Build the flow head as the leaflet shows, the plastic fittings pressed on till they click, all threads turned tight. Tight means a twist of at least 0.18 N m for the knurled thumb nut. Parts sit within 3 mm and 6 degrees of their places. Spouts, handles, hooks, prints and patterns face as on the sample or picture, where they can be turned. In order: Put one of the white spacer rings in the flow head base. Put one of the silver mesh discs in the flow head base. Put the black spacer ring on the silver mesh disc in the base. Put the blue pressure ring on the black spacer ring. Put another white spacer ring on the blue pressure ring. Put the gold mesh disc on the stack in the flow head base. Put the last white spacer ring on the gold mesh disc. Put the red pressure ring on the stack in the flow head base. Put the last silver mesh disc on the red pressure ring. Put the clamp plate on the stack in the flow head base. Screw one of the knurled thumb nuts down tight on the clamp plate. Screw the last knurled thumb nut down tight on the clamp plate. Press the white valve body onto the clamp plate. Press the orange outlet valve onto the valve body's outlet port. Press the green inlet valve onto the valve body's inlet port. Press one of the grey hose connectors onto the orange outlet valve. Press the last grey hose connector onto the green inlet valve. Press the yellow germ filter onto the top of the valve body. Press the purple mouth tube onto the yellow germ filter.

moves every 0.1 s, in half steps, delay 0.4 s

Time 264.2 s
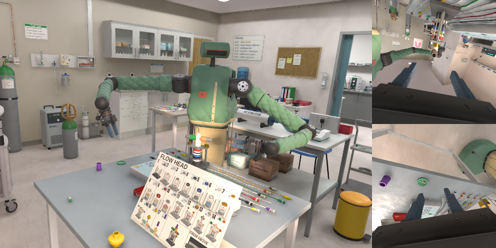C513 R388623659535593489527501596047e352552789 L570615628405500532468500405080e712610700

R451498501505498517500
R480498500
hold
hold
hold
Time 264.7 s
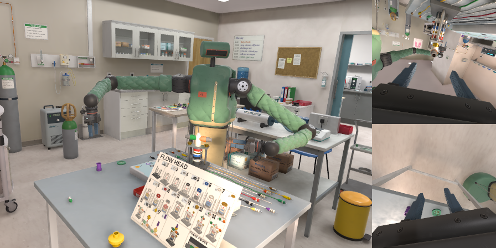C513 R356623661504600499526500596047e352551787 L570614628405500532468500405080e712610700

hold
hold
R506496501 L506498501
hold
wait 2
B500498502
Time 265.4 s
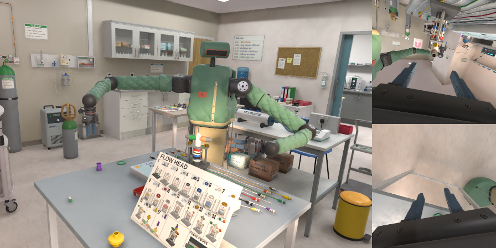C513 R353623660500600500526500597047e352551786 L570614628405500532468500405080e712610700

R502496500 B498493507
B496485514
B494476522
B493468529
R495500503500500500500 L495496505 B491461536
L495496503 B490455541
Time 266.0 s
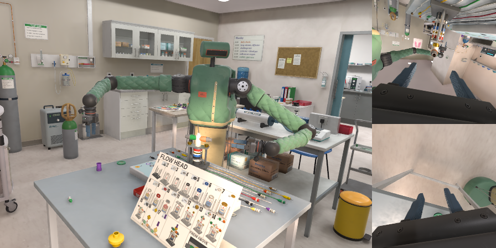C513 R354623659500600500525500597047e351551785 L571615628405499531469500405080e711610703

B489450546
B488447548
B488443552
B488442554
B488442553
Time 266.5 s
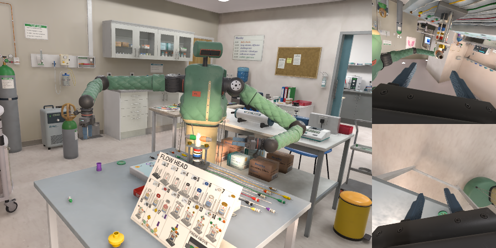C513 R353623645500600500513500599047e336551769 L573614640402500520480500402080e703610730

B488444551
B488446550
R504496503 B489450546
B490455541
B491460537
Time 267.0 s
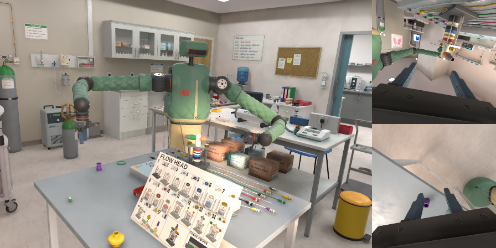C513 R355623621500600500494500600047e314551740 L571614659400500500500500400080e683610772

B493468529
B494475523
B496484515
B498492508
B500496505
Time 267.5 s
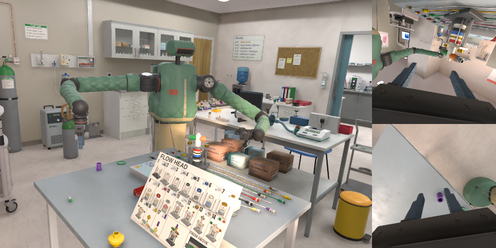C513 R360624602500600500477500597047e301551712 L568614674401500484516500401080e659610805

B501492508
B502484515
B503476521
B504469528
B504463534
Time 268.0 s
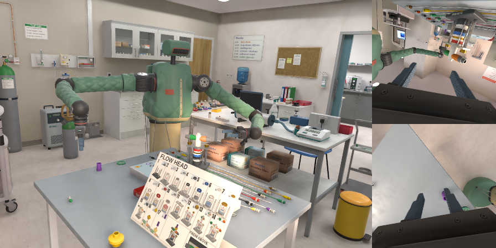C513 R363623595500600500472500596047e298551703 L567614679402500479521500402080e650610814

B505458539
B507453544
B507449548
B508445552
B508443553
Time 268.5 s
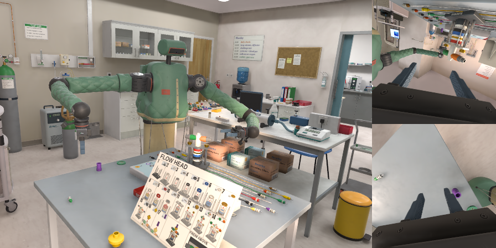C513 R370623581500600500464500593047e295551682 L564614683405500470530500405080e636610824

B508442554
B508443553
B508446550
B508447549
B507451546
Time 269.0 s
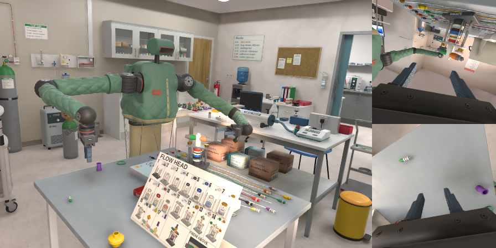C513 R387623554500600500447500585047e295551639 L560614689412500453547500412080e605610841

B506456541
B505461536
B504468529
B503476522
B502484516
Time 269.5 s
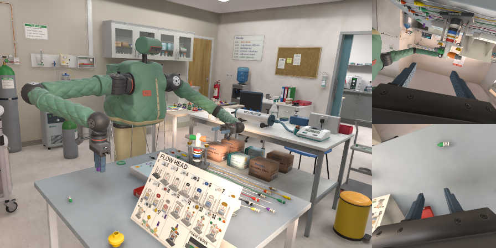C513 R410624529500600500433500574047e304551596 L555614694422500437563500422080e570610852

B501492509
hold
hold
hold
hold
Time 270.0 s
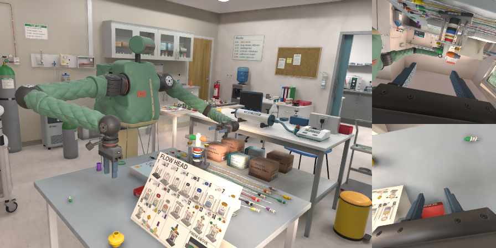C513 R424624517500600500425500567047e311551574 L551614696429500430570500429080e550610856

hold
hold
hold
hold
R504498491
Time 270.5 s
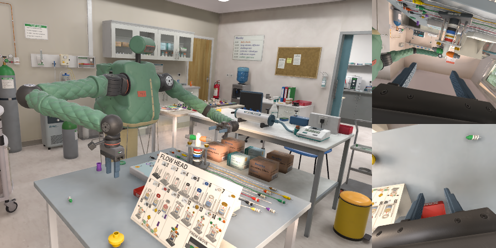C513 R425623517500600500425500566047e312551573 L551614697429500429571500429080e549610856

R509504475500498500500
R516512456500496500500
R521516439500496500500
R524520423500496500500 L500498502
R528522416498494500500
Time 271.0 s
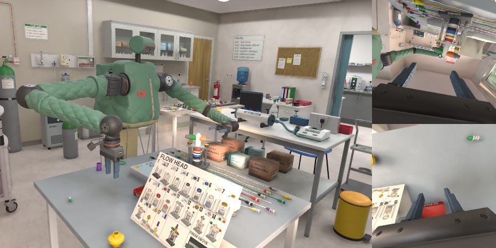C513 R425624516500600500425500566047e312551572 L551614697429500429571500429080e549610856

R528522414498494500500
R530522414498494500500
R530520414498494500500
R530522412498494500500e604518474
R528522412496494499500
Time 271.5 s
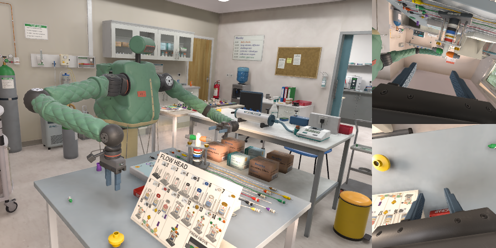C513 R431629498500600501422499563047e325555567 L551614697429500430570500429080e549610856

R528520412496494499500
R527518422498494502500
R522514433
R517510450498496500500
R510504467
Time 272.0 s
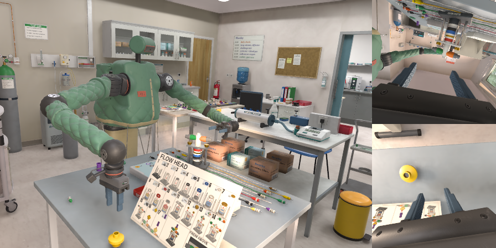C513 R439637473500600501419500558047e348560560 L551614697429500430570500429080e549610856

R503498484
hold
hold
hold
hold
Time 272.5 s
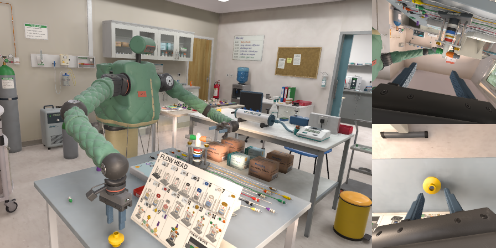C513 R444642457500600501417500555047e370564558 L551615697429500430570500429080e549610856

hold
hold
hold
hold
R498506502500500500490
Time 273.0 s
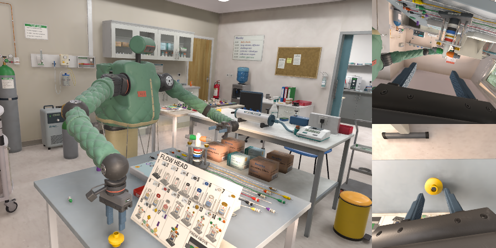C513 R444642456500600500417500555047e371564558 L551614697429500429571500429080e549610856

R500520502
R499530504
R501532504
R499524504
R499514504
R497504504498500500500
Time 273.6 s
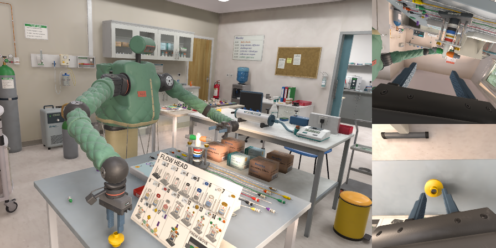C513 R444644455500600501417500555037e373565558 L551614697429500429571500429080e549610856

hold
hold
R499494504500500500474
hold
hold
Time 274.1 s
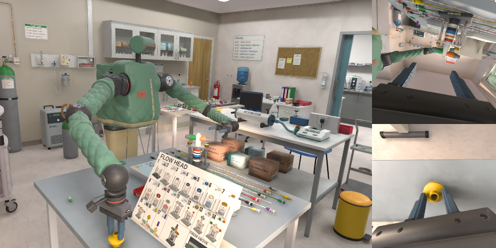C513 R444651456500600500417500555037e374568559 L551614697429500430570500429080e549610856

hold
hold
hold
hold
hold
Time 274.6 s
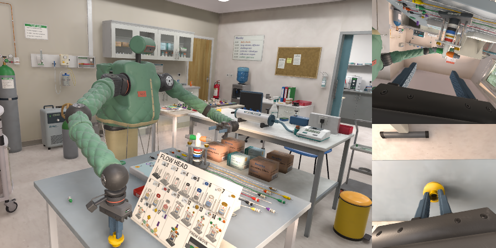C513 R444651456500600500417500555020e374568559 L551614697429500430570500429080e549610856

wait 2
R499492504 L499494504
R499482504e528492501 L499486504e502496488
R499468504e528478501 L500472502e503482486
R499454504e530468501 L499460504e503470486
R499446506e528462501 L499448504e504464489
R499440504e528458501 L499442504e506462489
R499446504e530464501 L499450504e504466487
R499454504e532468502 L500458502e503468486
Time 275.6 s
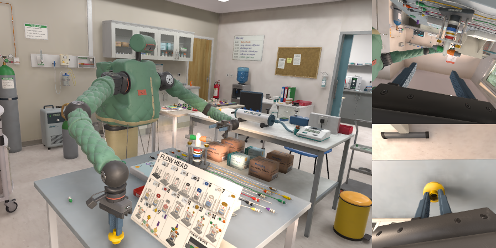C513 R444647456500600500417500555020e374565559 L551610697429500430570500429080e549607856

R499454504e532464502 L500456502e504466487
R499454504e530466501 L499456504e504468489
R499454504e530468501 L499456504e504468489
R499456504e532468502 L499458504e503468486
R499454504e532466502 L499458504e503468486
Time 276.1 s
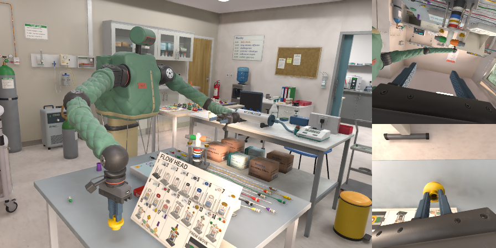C513 R444633456500600500417500555020e373553559 L551597697429500430570500429080e550595856

R499452504e532466502 L499456504e503468486
R499452504e532466502 L499456504e503468486
R499462504e536470503 L499464504e503470486
R499472504e538476503 L499474504e503476486
R499486504
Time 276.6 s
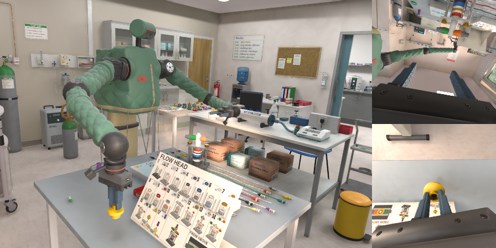C513 R444622456500600500417500555020e373541559 L551586697429500430570500429080e550583856

L500496502
hold
hold
hold
R492490521500498500500
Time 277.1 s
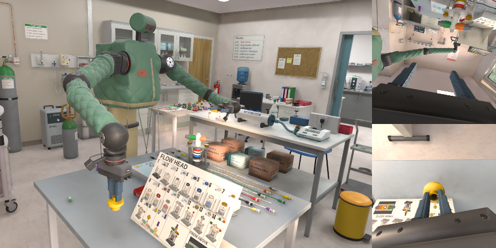C513 R444616456500600500417500555020e374533559 L551580697429500430570500429080e549574856

R485488540500494500500
R472484562500490500500
R464480583500486500500
R457476602500482500500
R450474619502478500500
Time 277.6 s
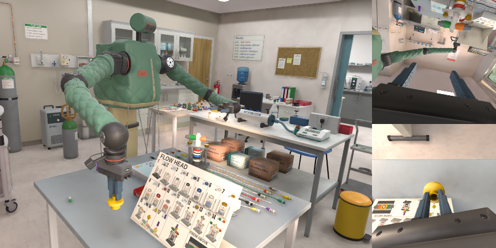C513 R443616458500600500416500554020e371532559 L551580697429500430570500429080e549575856

R449474625502476500500 L501498504
R450474629502476500500
R460474629502478500500
R470474633502476500500
R485474636502474500500
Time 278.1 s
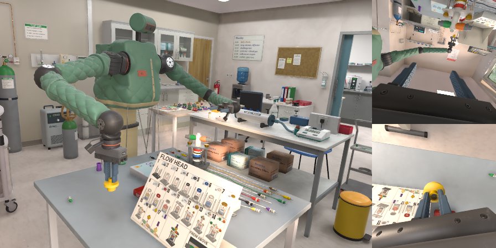C513 R432611483500600499408500540020e341527562 L551579697429500429571500429080e549575856

R502474635502474500500
R522474634502474500500
R537476631502474500500e505492497
R555478624502474500500e527500487
R568478616502474500500
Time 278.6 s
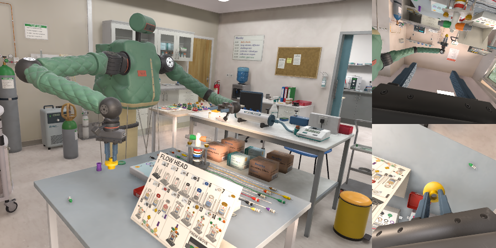C513 R425604518500600499402500518020e315520572 L551579697429500429571500429080e549575856

R581480612502476500500
R586480607502478500500
R587480603500478500500
R587480601500478500500e594516466
R588480606500476500500e604514466
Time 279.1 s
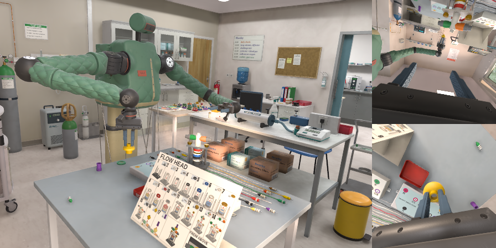C513 R436599547500600499400500497020e314519572 L551579697429500430570500429080e549575856

R587480603500476500500e609516469
R585482601502478500500
R587480603502478498500
R585482601500478498500
R585484601500478500500e632516490
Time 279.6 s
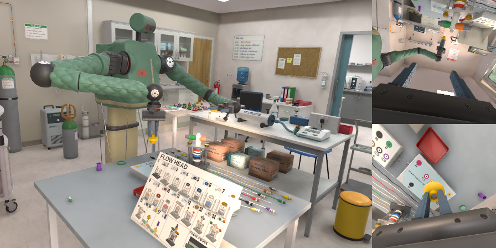C513 R463594578499600499404499473020e336523563 L551580697429500430570500429080e549575856

R585482601500478500500e639512497
R585480603500478500500e642512504
R584482599500478498500e636510511
R584482599500478498500e635508517
R582482598500476500500e640506526
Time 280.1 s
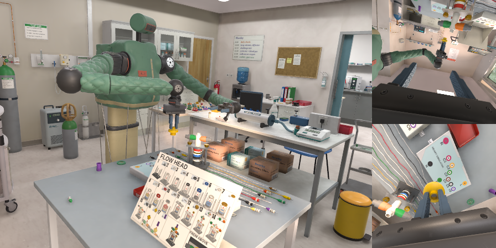C513 R487590605499600500411499454020e366528558 L551579697429499430570500429080e549575856

R582484598500476500500e635508531
R574490587500480498500e619510536
R558500572502484498500e593512533
R531516540502490498500
R508526514500494498500
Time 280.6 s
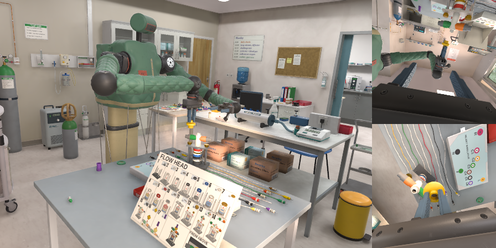C513 R511586633499600499424499435020e403529561 L551580697429499430570500429080e549575856

R496520499
hold
hold
hold
hold
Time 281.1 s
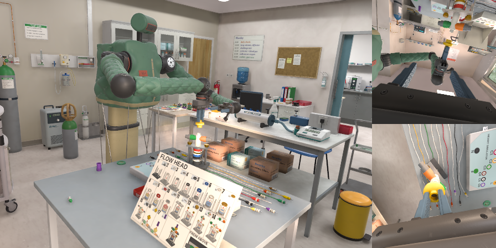C513 R522590645500600500431500428020e422532567 L551580697429499430570500429080e549574856

hold
R494498497
R493500495
hold
hold
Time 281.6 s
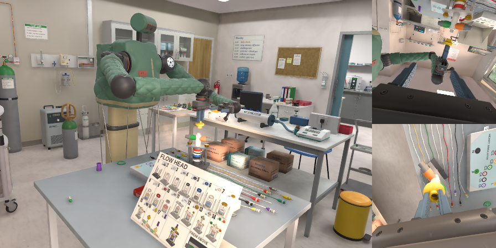C513 R523590645500600500431500428020e423533568 L551580697429499429571500429080e549574856

hold
R496510499
R496522499
R494526499
R494524499500500500500
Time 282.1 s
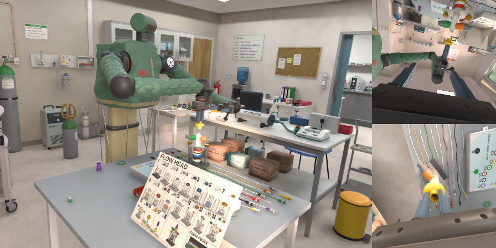C513 R522590644500600500431500428020e422533567 L551579697429499430570500429080e549574856

R496520499
R498514502
R498512502
R496512499
R496506499
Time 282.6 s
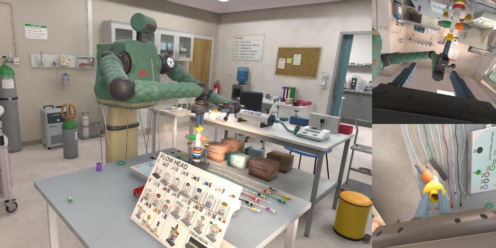C513 R522597644500600500431500428020e421536568 L551580697429499430570500429080e549574856

hold
hold
R498502500
R498506500
R496508499
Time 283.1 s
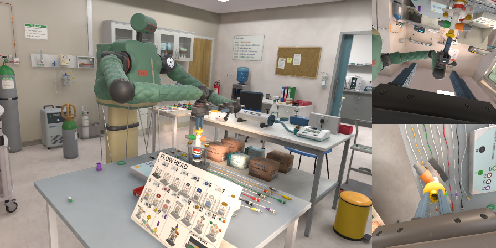C513 R522600644500600500431500428020e421538568 L551580697429499429571500429080e549574856

R496510499
R496514499
R496518499
R496522499
R496526499
R496532499
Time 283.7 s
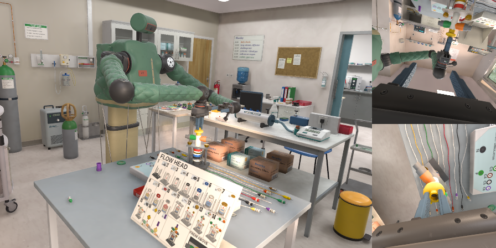C513 R522601644500600500431500428020e421538568 L551579697429499430570500429080e549574856

R496536499
hold
hold
R496526499
R496516499
